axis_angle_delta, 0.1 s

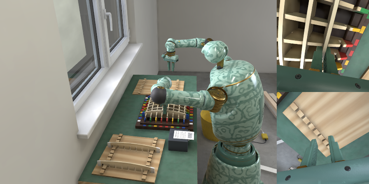R 589 -347 181, 0 0 -100, 98 -18 0, 25. L 454 143 84, 0 -1 -100, -26 96 -1, 5. Base. Camera -97 1543 1001, 42 -79 -45, -90 -44 -6

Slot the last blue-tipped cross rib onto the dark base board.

right position: 0.0 0.0 0.0; rotation: 0.51 0.81 0.28 0.1
left position: 0.0 0.0 -1.0; rotation: -0.85 -0.41 -0.32 0.1; gripper: 0.0
base: 0.0 0.0 0.0
